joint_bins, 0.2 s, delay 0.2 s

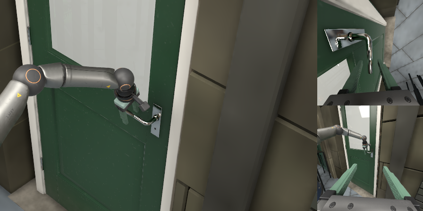R joints 11 25 -1 136 -92 65 -23, 368 -55 1023, 32 95 -7, 94 -32 -8, 80. L joints -53 128 24 59 -71 61 -51, 523 602 909, 19 32 -93, -70 -61 -36, 46. Torso joints 262. Camera 277 -705 2061, 19 75 -64, 98 -19 7

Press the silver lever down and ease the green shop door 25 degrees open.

128 128 128 128 128 128 128 255 127 128 128 127 129 128 127 147 128
